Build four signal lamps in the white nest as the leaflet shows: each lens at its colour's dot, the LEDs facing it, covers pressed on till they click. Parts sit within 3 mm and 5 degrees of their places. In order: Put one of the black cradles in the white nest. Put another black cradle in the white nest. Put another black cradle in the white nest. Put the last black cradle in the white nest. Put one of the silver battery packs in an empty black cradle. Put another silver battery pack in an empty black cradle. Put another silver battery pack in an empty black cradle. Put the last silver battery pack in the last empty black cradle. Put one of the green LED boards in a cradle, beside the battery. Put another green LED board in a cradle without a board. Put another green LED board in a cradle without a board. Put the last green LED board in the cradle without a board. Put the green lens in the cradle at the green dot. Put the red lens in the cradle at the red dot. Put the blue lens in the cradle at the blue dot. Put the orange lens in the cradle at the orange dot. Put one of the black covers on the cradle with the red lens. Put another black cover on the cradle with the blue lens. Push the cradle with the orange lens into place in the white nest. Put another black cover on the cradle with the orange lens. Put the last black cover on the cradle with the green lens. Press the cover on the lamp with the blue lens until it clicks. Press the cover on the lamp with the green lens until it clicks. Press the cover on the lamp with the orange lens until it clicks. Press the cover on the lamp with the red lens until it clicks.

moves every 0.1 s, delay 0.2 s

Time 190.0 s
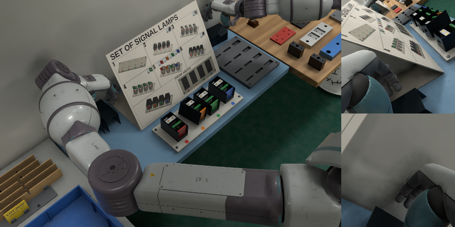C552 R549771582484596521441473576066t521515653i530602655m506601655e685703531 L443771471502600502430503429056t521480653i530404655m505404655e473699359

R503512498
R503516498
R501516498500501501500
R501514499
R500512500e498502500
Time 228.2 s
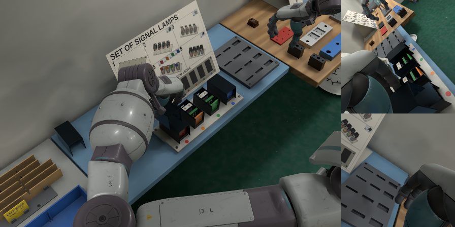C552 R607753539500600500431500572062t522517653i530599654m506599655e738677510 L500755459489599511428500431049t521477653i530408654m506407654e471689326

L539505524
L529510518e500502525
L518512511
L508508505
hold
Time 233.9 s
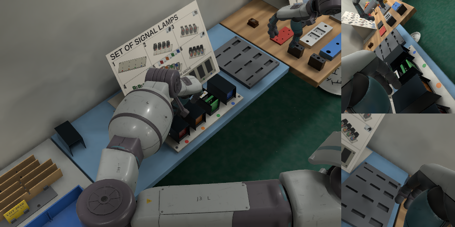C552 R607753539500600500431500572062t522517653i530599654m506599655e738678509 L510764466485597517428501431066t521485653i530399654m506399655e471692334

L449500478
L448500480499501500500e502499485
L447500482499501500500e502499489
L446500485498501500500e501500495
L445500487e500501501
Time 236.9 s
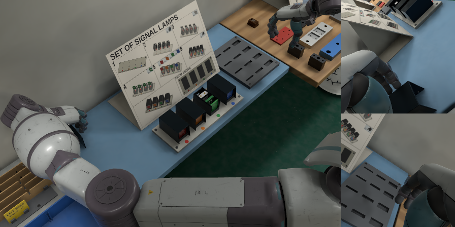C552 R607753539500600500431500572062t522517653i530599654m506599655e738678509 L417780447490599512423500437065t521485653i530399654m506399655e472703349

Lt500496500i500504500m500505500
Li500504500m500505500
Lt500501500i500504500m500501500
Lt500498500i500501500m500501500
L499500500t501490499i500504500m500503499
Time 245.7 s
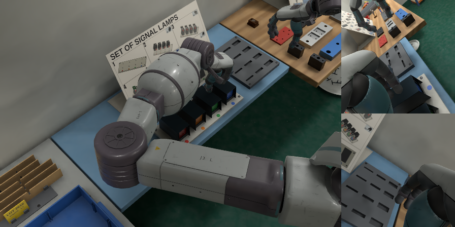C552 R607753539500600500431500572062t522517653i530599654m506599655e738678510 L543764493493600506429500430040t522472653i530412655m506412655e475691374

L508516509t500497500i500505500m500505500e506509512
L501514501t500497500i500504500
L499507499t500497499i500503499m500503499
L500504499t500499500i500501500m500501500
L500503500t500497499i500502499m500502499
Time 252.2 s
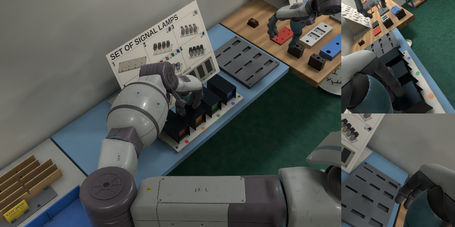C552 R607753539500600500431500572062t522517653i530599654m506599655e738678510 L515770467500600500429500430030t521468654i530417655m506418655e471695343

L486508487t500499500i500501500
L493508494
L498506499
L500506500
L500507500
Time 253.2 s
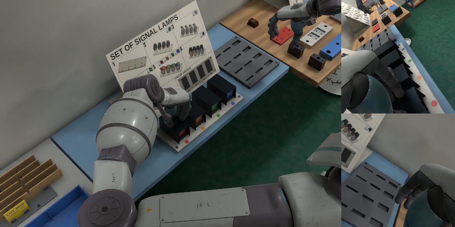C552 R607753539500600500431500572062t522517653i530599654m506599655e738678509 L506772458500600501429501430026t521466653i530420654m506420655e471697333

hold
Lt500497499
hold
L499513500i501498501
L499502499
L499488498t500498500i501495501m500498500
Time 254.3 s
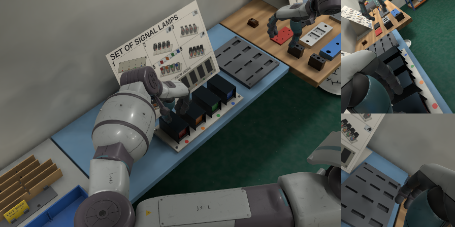C552 R607753539500600500431500572062t522517653i530599654m506599655e738678510 L505759454500600501429500430039t521470653i530411655m506412654e471692329

L487487453t500511500i500491500m500490500e510491453
L488490454e512493454
L489493456e513497458
L491493465e511495469
L494497475i500499500
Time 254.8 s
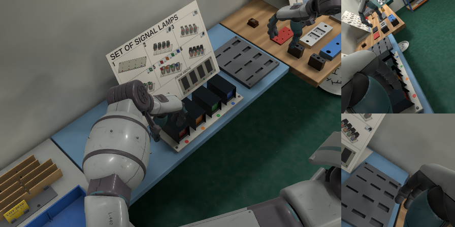C552 R607753539500600500431500572062t522517653i530599654m506599655e738678509 L499750430500600501429501430068t521486653i530398655m506397654e475687305

L496498488499501500500
hold
L500501500
hold
hold
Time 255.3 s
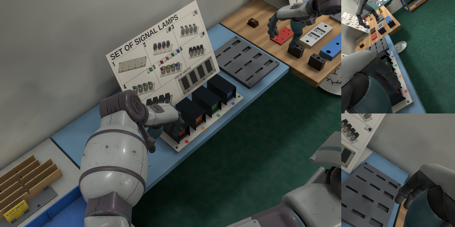C552 R607753539500600500431500572062t522517653i530599654m506599655e739678509 L496748421500600501428500430070t521487653i530397655m506397654e479686294

L500500500
hold
hold
hold
hold
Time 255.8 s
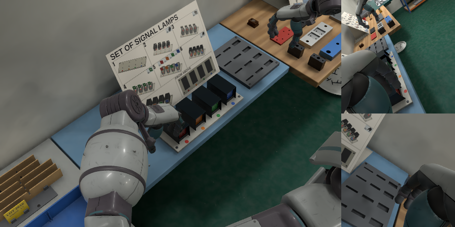C552 R607753539500600500431500572062t522517653i530599654m506599655e738678509 L497748421500600500428500430070t521487653i530397655m506397654e479686294

hold
hold
hold
hold
hold
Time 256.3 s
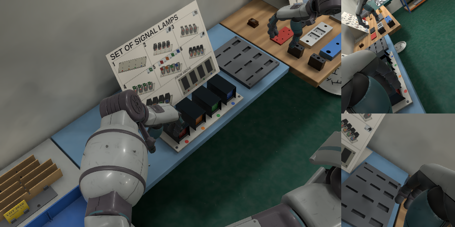C552 R607753539500600500431500572062t522517653i530599654m506599655e738678509 L497748421500600500428500430070t521487653i530397655m506397654e479686294

done
